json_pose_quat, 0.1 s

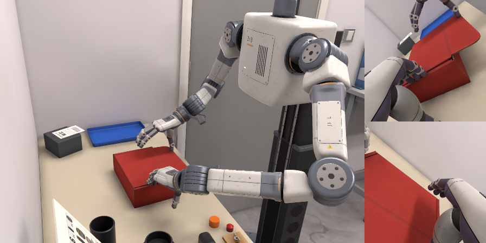R 432 -138 107, 37 5 -93, 92 13 37, 96, tips 15 -23 115, 21 115 119, 4 115 120, -12 116 116, -28 111 97. L 468 91 71, 10 -33 -94, -24 91 -35, 87, tips 15 4 125, 21 -97 125, 4 -98 125, -12 -98 122, -28 -98 106. Base. Camera 754 904 710, -34 -84 -41, -93 36 4
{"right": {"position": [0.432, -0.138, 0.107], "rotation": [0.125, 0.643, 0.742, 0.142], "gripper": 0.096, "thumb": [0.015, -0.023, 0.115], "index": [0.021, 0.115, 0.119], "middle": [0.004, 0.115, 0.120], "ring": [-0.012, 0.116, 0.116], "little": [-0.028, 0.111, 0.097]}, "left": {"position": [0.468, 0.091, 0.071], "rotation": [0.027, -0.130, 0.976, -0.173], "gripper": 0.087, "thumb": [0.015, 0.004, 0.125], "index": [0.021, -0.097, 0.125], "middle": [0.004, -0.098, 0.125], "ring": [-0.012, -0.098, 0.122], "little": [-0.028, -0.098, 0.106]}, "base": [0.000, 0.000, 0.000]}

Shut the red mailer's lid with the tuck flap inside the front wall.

{"right": {"position": [0.434, -0.138, 0.106], "thumb": [0.018, -0.023, 0.115], "little": [-0.028, 0.112, 0.096]}, "left": {"position": [0.468, 0.094, 0.062], "rotation": [0.020, -0.133, 0.978, -0.157], "gripper": 0.072, "middle": [0.003, -0.088, 0.127], "ring": [-0.012, -0.097, 0.121], "little": [-0.028, -0.099, 0.106]}}
